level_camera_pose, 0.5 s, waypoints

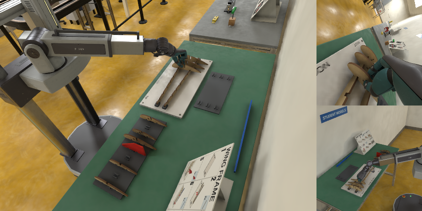R 63 752 1015, 35 92 -18, 45 0 89, 1, tips 15 38 121, 24 54 121, 7 54 123, -8 28 64, -17 31 56. Base. Camera 794, -9 74 67, 99 12 0
R516688504535592482545500589001t500500500i500500500m500500500r500500500l500500500 B500500500

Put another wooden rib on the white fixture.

R516690504535592482545500589000t501516493i498493498m499492496r500500499l500500501
